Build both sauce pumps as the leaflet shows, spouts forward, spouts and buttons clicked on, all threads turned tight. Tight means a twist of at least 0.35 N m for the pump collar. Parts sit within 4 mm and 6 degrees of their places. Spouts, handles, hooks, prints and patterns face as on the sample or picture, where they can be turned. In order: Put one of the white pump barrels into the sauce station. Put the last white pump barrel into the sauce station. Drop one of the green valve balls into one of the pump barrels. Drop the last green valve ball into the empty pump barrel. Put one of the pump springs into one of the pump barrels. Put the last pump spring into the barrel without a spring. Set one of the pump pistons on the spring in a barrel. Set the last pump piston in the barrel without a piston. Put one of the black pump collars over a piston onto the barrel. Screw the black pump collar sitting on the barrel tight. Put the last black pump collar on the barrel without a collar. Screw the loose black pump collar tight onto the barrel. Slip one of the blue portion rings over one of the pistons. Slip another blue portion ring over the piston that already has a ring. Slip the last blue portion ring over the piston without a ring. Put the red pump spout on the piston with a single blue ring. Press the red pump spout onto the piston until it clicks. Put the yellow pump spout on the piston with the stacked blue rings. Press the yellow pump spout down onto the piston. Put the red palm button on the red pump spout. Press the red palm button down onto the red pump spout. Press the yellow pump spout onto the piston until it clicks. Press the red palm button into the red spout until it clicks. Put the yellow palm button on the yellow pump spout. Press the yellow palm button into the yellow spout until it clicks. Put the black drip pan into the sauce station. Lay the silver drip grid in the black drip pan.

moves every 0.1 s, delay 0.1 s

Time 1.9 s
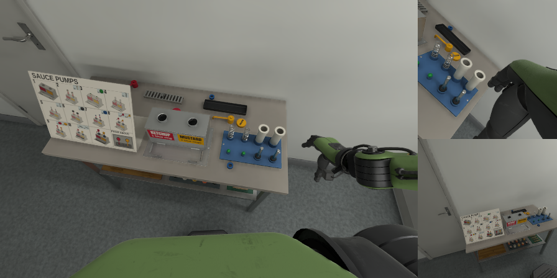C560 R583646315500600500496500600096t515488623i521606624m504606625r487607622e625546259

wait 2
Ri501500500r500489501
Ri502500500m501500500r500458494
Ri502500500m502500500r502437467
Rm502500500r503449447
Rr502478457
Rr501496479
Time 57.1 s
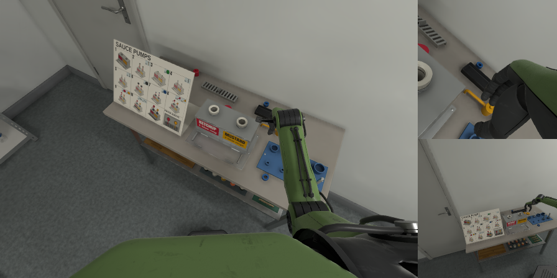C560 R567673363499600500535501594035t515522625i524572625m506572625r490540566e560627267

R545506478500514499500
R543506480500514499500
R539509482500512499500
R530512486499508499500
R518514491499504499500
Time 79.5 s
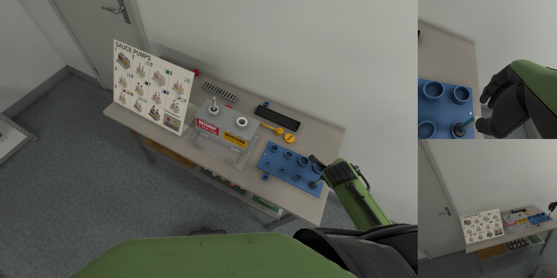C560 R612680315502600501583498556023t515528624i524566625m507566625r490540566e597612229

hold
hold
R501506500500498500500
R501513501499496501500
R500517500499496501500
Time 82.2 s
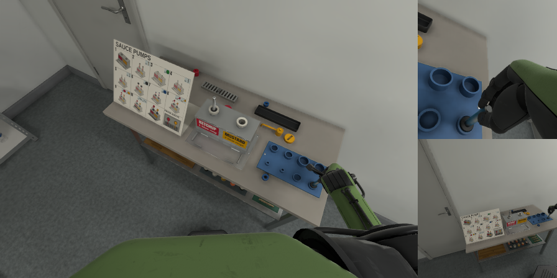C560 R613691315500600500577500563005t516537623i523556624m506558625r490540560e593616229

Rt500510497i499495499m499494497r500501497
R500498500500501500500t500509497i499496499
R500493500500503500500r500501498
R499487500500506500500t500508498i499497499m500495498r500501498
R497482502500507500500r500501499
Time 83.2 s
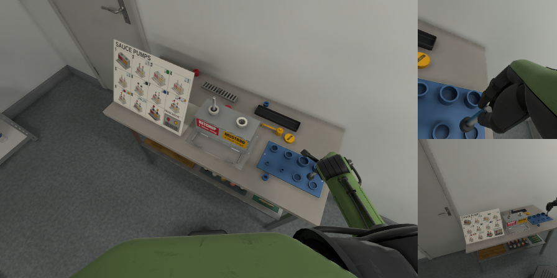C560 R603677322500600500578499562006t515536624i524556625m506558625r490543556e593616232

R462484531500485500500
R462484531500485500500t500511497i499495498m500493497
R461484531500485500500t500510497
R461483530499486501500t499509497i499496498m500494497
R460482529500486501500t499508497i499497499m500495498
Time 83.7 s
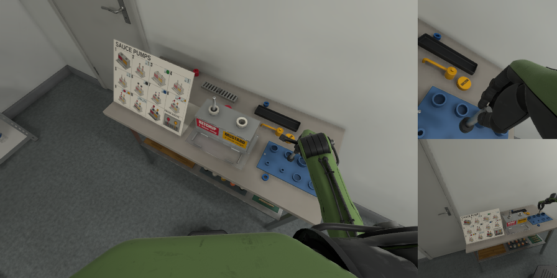C560 R583668339500600500557500582005t515536624i523555625m506557625r490543556e580624243

R460482528501485500500t499507498i500498499
R460482528501485500500
R461482527501485500500t500508498
R460482528501485500500
R461482528501485500500
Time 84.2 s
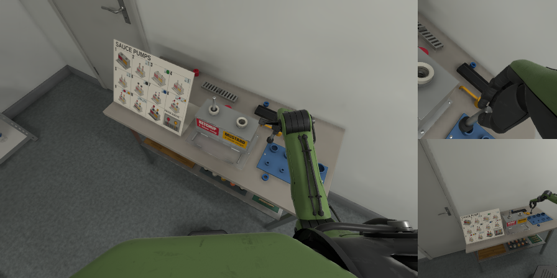C560 R559657356500600501530499596005t515536624i524555624m506558625r490543556e560628261

R461482529500485500500
R462483529500486500500t500507498i499498500
R463485527500487500500t500506498m500495498
R466490524499488500500m500496498
R475499517499491500500t500505498i500499499r500499501
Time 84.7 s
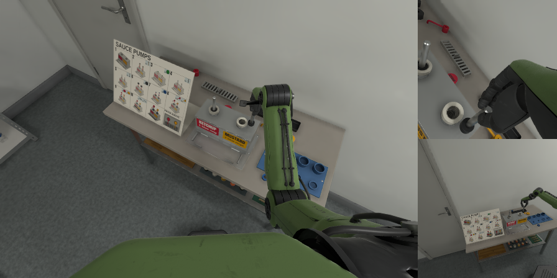C560 R541649370500600501506499600006t515536624i523555625m506558625r490543556e548626275

R485507509500495500500t500504499m500497499
R494507503t500503499i500500499r500499502
Rt500504499m500496498r500499502
Rt500506499i499499500m500495498
Rt500507498i499498500r500501500
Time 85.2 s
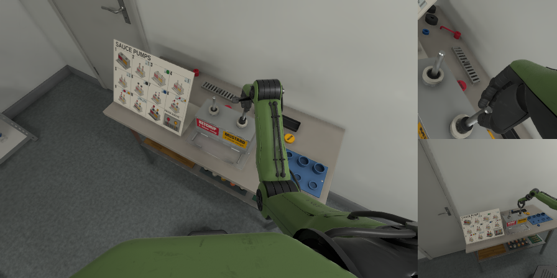C560 R536651374500600500499500600007t515535624i524556624m506558625r490542558e542624280

R499500500500500500500t500508498i499497500m500495498r500501499
R498504500501499500500r500501498
R498508501t500506498i500498499m500496498
R499510500t499503499i500499500r500499500
R500511500t499502499i500500499m500497499r500499502
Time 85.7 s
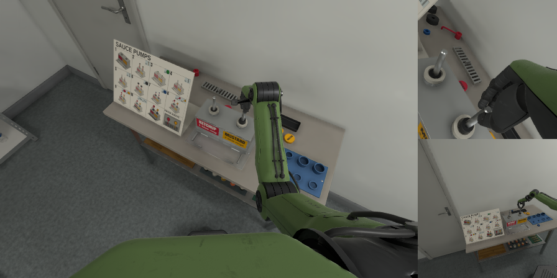C560 R535654374500600501498499600006t515535624i524556625m507558625r490543556e542624279

R500512500500499500500r500499503
R500512499t500503499i500501500
R500508499500500500500t500505498i500499500m500496498
R500504500t501509498i499497500m499495498
Rt501511497i499495499m499494497r500501498
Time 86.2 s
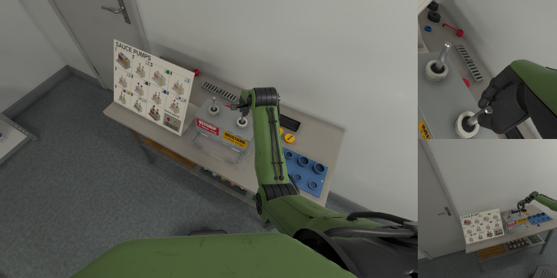C560 R535658374500600501498499600007t515535624i524556625m507558625r490542559e542625278

Rt501513496m499493497
Rt501509498i499497499m500495498
Rt500503499i500499499m500498499r500499501
Rt500499500i500501500m500501500r500499502
Rt500497500i500503500m500502500
Rt500496500i500504500m500504500
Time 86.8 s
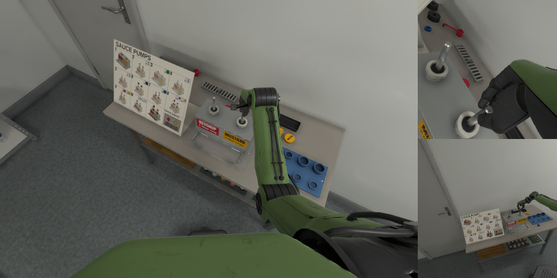C560 R535658374500600501498499600008t515535624i523556625m506558625r490542559e542624278

Rt500496500i500505500m500504500
Rt500488500i500513500m500512500r500499503
Rt500481500i500520500m500519500r500499505
Rt500475500i500526500m500524500r500499505
Ri500520500m500519500
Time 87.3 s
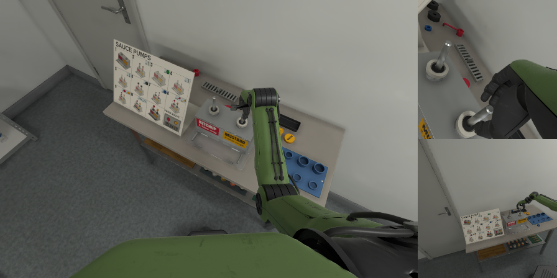C560 R535659374500600501498499600050t514514624i523579625m506579625r490541564e542625278

Rr500500502
Rt501496500
hold
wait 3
R500498500
R500489500
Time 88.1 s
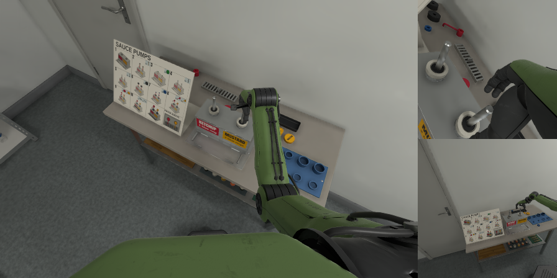C560 R535658374500600501498499600071t515503624i523590625m506590625r490541566e542625278

R503480499501500500500
R516480490505503498500
R532485481510506497500
R542490474513507496500
R545493470514506495500
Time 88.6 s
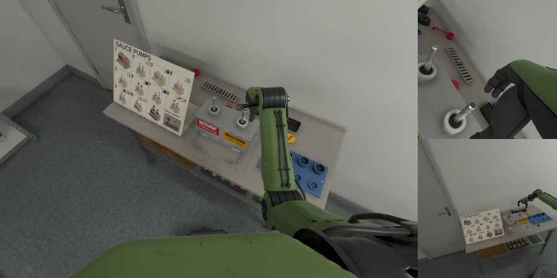C560 R545650369504599512504488599071t515504624i523590625m506590625r490541566e552628267

R545494469514505495500
R544492470513504495500
R544490470512503496500
R545489471511501497500
R546489474510499498500
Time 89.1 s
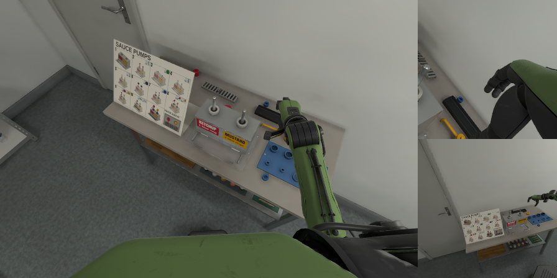C560 R570645353514593535509464593071t515504624i523590625m506590625r490541566e581624241

R547488478507496500500
R546488483504495501500
R544488490500493502500
R542488495497492502500
R539488500493492503500
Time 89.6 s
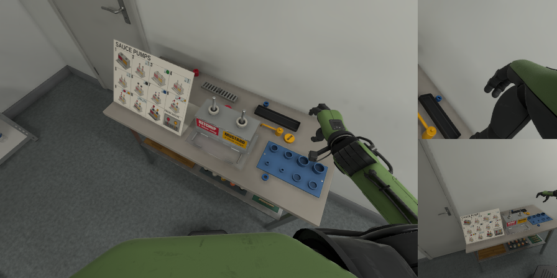C560 R594639344509590544501456590071t515504624i523590625m506590625r490541566e618585235

R533488503492493503500
R524490505492494502500
R515492505494496501500
R507495503
R502498500499500500500
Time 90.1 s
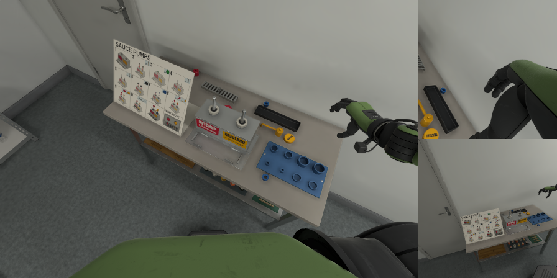C560 R607634345501595533492468594071t515504624i523590625m506590625r490541566e627557246

hold
hold
B500500501
B500500511
B500500528
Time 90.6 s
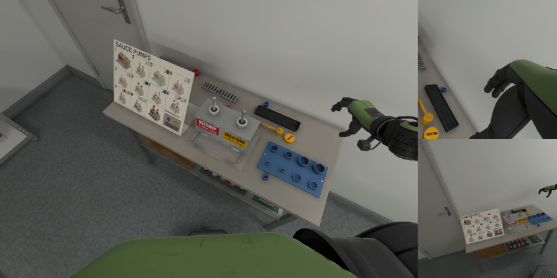C560 R608634345501595532492468594071t515504624i523590625m506590625r490541566e627557247

R499499501 B500500545
B500500557
R498500501 B500500563
R498500500 B500500562
B500500556
